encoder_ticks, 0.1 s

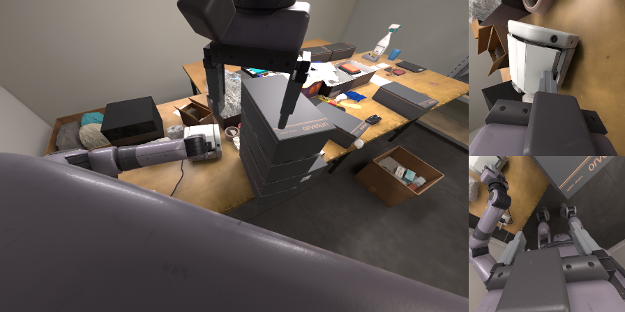R joints 119 -3 -84 82 -62 98 -92, 335 65 472, 0 0 -100, 0 -100 0, 94. L joints 39 44 -67 99 12 -74 -3, 517 298 105, 60 28 -75, -66 -35 -66, 0. Torso joints 383. Camera 130 24 623, 58 19 -79, 31 -95 0
3397,2019,1098,2983,1341,3164,1006,94,2495,2553,1288,3177,2180,1210,2014,0,383

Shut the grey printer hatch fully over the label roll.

3397,2019,1098,2983,1341,3164,1006,94,2475,2530,1279,3123,2151,1252,2027,0,383
